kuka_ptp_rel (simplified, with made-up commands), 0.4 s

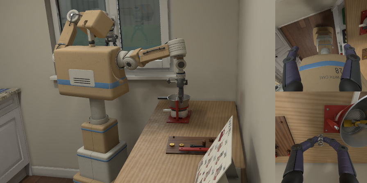R joints 21 107 -31 127 -72 7 107, 208 -509 166, 0 0 -100, 97 22 0, 12, tips 0 -16 145, 0 13 146. L joints 151 -2 -103 92 -71 60 -83, 282 38 422, 0 0 -100, 0 -100 0, 126, tips 0 75 146, 0 -74 147. Torso joints 560. Base. Camera -1490 -1182 783, 83 48 -29, 48 -87 -7

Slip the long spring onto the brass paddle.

R: PTP_REL {A1 -34.51, A2 8.62, A3 35.21, A4 -6.06, A5 4.76, A6 7.86, A7 6.84}
R: GRIP(0.0)
L: PTP_REL {A1 -0.24, A2 0.22, A3 0.18, A4 0.37, A5 0.03, A6 -0.33, A7 0.26}
SET_torso({t1 1.2})
